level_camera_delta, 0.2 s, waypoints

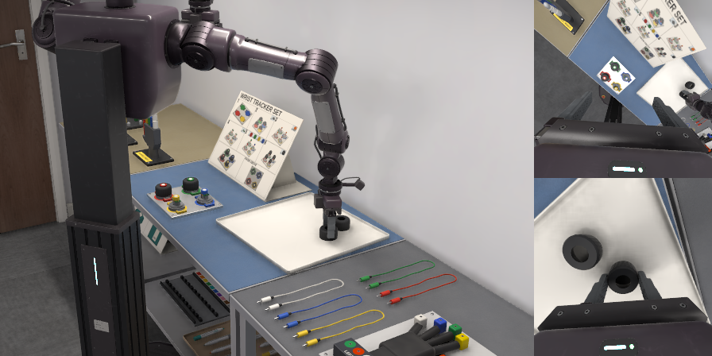R 184 942 1865, 0 100 0, 13 0 -99, 53. L -207 469 2189, 0 100 0, 94 0 -34, 110. Base. Camera 971, 0 38 92, 100 0 0

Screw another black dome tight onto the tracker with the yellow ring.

R500494500500500500490 L500500500500500500500 B500500500
